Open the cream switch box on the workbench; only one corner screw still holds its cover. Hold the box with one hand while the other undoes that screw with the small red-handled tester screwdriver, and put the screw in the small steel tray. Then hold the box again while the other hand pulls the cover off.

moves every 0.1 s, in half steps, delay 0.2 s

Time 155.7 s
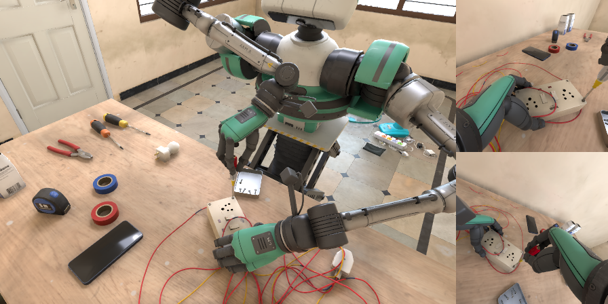C538 R506600365490599486414485451000t523541622i525557626m504548621r490541557l481534562e469531435 L508632338477582552592501539069t515496625i522412626m504411625r488410621l472415609e623582342

R500502502500464500500
R500502500
hold
R500502500500500498500
hold
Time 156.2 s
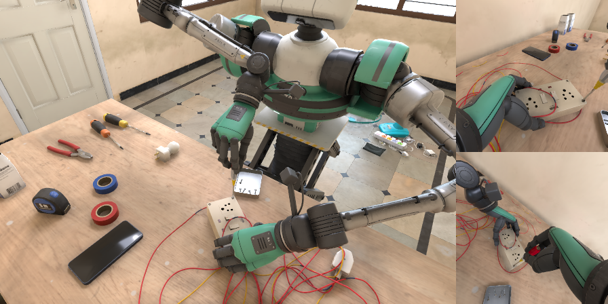C538 R506600366497599483444485418000t523541622i525557626m504548621r490541557l481534562e458534447 L508632338477582552592501539069t515496625i522412626m504411625r488410621l472415609e623582342

R498500500500500500500
hold
R500502498500498500500
R500502500500482500500
R498502500502460500500e473510540
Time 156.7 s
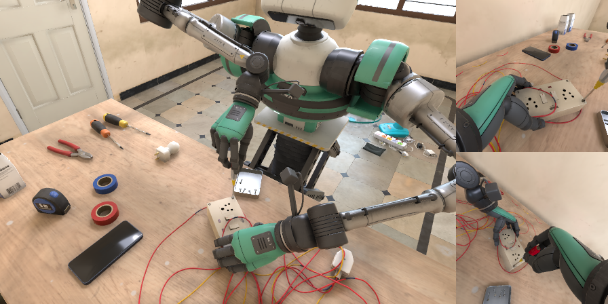C538 R506600365497598483445484418000t523541622i525557626m504548621r490541557l481534562e457534448 L508632338477582552592501539069t515496625i522412626m504411625r488410621l472415609e623582342

R496502503502438498500
R496502503500422498500
R496502501500418498500
R496502501500420498500
R496502499500426498500
